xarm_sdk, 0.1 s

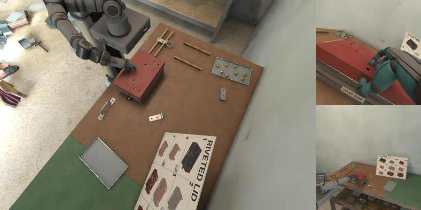R 334 -241 80, 34 39 -86, 93 -1 36, 25, tips 14 14 92, 14 65 93, 5 38 53. Base. Camera 677 -535 702, -19 29 -94, 85 52 -1
arm.set_servo_cartesian([334.0, -241.0, 79.9, 157.3, -21.4, 97.9])
arm.set_gripper_position(261)
arm.move_thumb(13.8, 14.1, 91.6)
arm.move_index(13.7, 65.3, 92.6)
arm.move_middle(5.2, 37.7, 52.7)
base.move(0.0, 0.0, 0.0)

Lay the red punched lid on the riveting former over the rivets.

arm.set_servo_cartesian([334.4, -240.8, 78.8, 157.5, -21.3, 98.1])
arm.set_gripper_position(245)
arm.move_thumb(13.8, 13.1, 91.6)
arm.move_index(13.7, 66.3, 92.6)
arm.move_middle(5.2, 37.7, 53.3)
base.move(0.0, 0.2, 0.0)
